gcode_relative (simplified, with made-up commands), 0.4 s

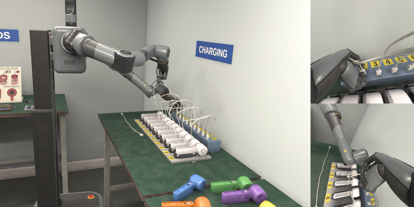R 557 -48 304, -9 1 -100, 41 91 -3, 0, tips 18 40 108, 24 52 110, 6 45 63, -14 43 56. L 709 18 90, 13 -39 -91, -94 -35 2, 0, tips 17 -34 108, 24 -53 109, 6 -45 63, -14 -42 56. Base. Camera 145 -1721 627, 22 94 -25, 97 -22 5

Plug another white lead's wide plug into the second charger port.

T1 G91 G1 X0.0 Y-0.5 Z-0.2 A0.0 B0.0 C0.0 S0.5
T2 G91 G1 X-0.1 Y-1.0 Z-0.5
